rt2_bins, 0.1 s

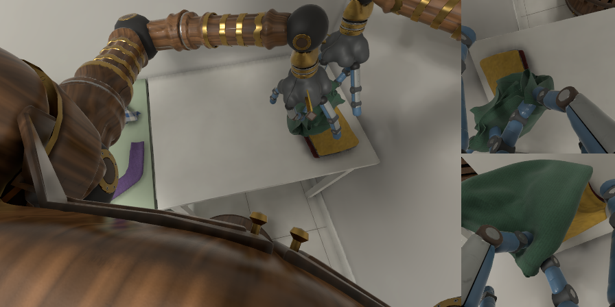R 664 -102 308, -20 -16 -97, 65 -76 -1, 3, tips 0 -22 177, 115 0 177, 4 1 177, -127 0 173. L 526 -41 308, 3 -26 -96, -92 37 -13, 0, tips 0 2 177, 116 0 177, 0 -18 175, -115 0 177. Base. Camera 94 22 870, 38 15 -91, 37 -93 0

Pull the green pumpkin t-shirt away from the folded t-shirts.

0 128 132 128 128 128 130 255 128 128 128 128 128 128 128 128 128 128 128 128 127 131 128 128 128 130 255 128 128 128 128 128 128 128 128 128 128 128 128 128 128 128
